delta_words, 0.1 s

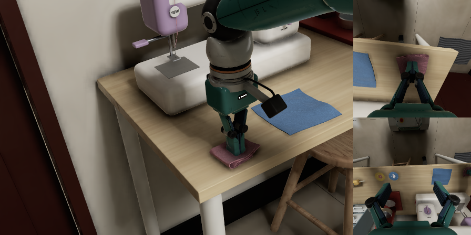R 388 225 681, 0 100 0, -88 0 -47, 96. L 43 446 580, 0 100 0, -84 0 -54, 0. Camera 1214, -7 54 84, 99 13 0

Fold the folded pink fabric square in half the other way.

R left 1 L right 1 down 4 near 4 ccw 16 open 1
